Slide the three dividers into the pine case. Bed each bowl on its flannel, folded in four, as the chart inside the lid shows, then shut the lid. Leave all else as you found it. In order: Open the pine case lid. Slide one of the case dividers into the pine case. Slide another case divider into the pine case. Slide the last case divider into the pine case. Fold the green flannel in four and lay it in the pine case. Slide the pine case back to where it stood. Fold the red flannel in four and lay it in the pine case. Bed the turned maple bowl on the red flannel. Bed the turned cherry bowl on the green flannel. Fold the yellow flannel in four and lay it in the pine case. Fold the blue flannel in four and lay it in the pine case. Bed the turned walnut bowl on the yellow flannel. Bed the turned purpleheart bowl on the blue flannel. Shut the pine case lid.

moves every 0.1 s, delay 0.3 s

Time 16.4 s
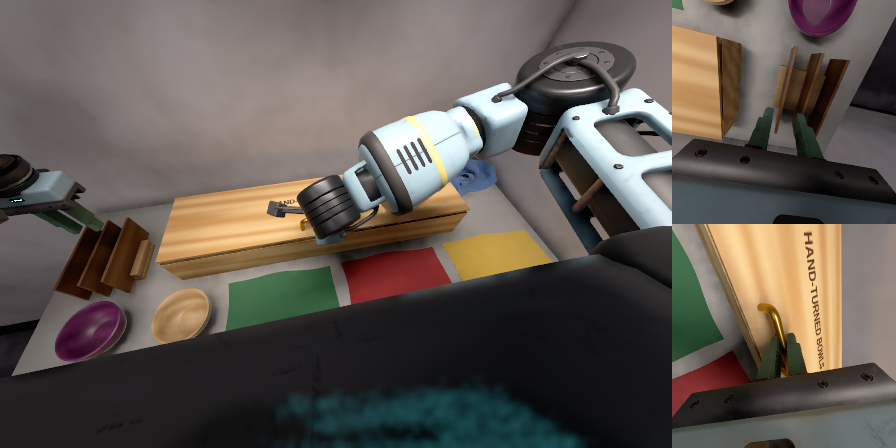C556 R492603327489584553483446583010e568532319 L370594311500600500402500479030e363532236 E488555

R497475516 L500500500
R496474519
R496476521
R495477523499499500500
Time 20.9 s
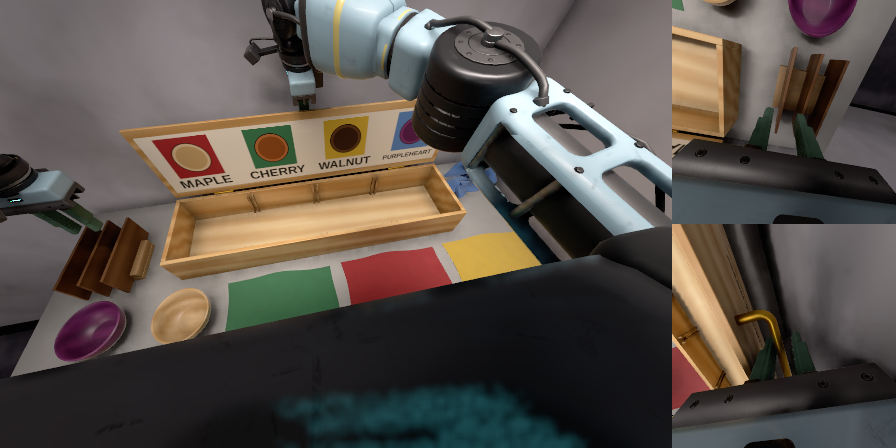C556 R480573379496598520479480596023e536526313 L370594311500600500402500479030e362532236 E488555

R501489497
R501489496
R501491496
R501491497
R501485496
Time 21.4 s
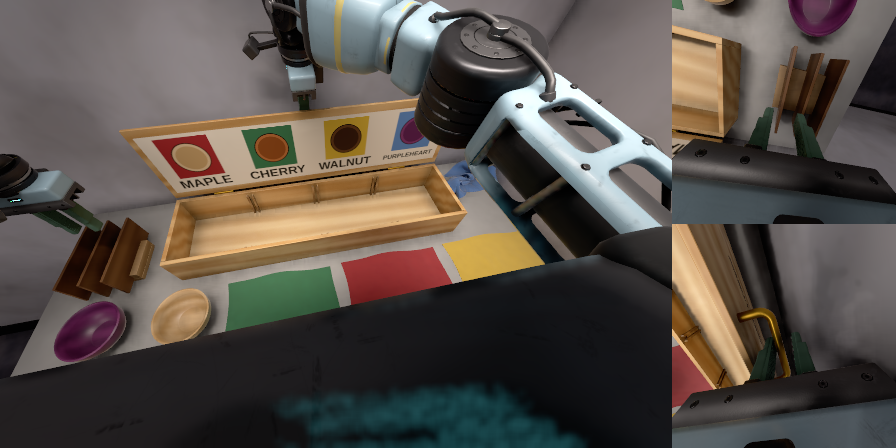C556 R480570378496598519479480596023e537525313 L370594311500600500402500479030e363532235 E488555

R502479493
R507477484
R513478475
R520484469
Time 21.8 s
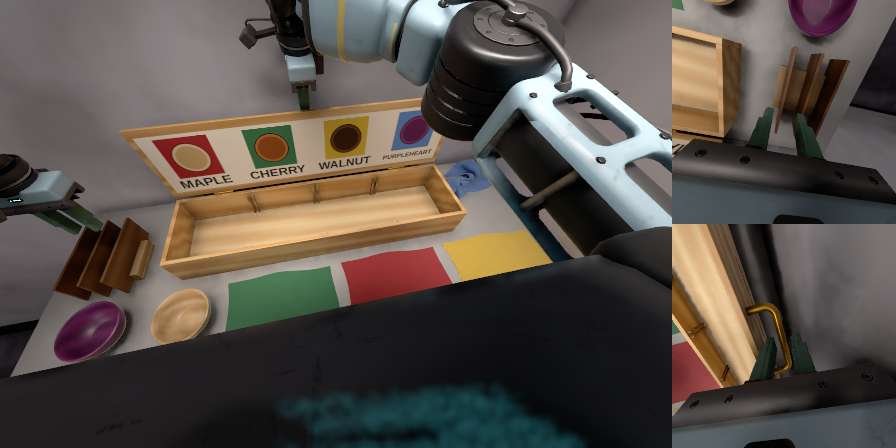C556 R481565377496598519479481596023e538522313 L370594311500600500402500479030e363532235 E488555

R524492466
R528500467
R533504468e550495498
R536506468
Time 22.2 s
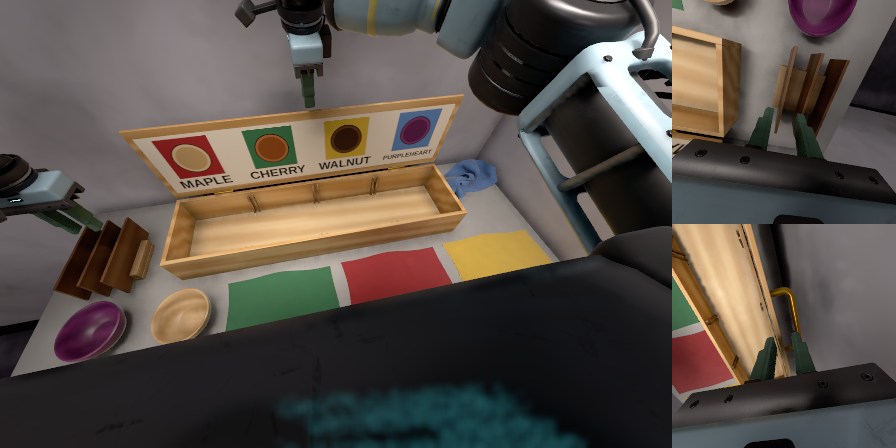C556 R486556367496598519479480596023e552515315 L370594311500600500402500479030e363532236 E488555

R537506469
R537509470
R537510471
R537514474
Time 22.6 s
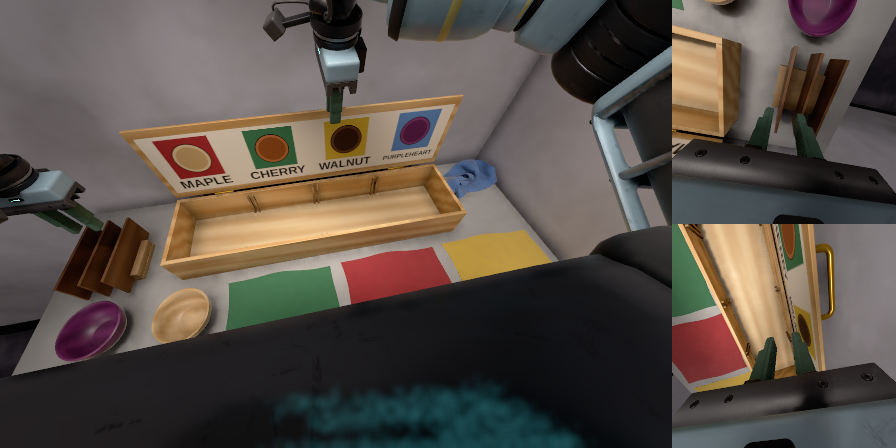C556 R500557353496598520479480596023e574514315 L370594311500600500402500479030e363532236 E489555

R537518476499500500503
R537521478
R538522478500500500500
R537523478e538510479
